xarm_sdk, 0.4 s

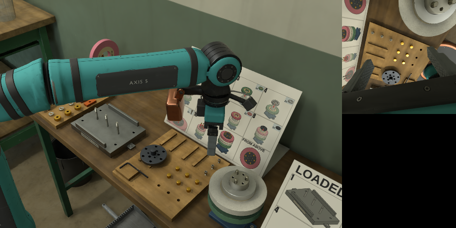R 442 -414 1029, 0 -1 -100, -95 -31 1, 102. Base. Camera -211 -608 1644, 70 34 -62, 44 -90 0
arm.set_servo_cartesian([441.6, -414.3, 1029.0, 179.6, -0.4, -72.0])
arm.set_gripper_position(790)
base.move(0.0, 0.0, 0.0)

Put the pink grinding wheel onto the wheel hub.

arm.set_servo_cartesian([512.2, -301.9, 1032.1, 180.1, -0.2, -62.8])
arm.set_gripper_position(419)
base.move(0.1, 0.2, 0.0)
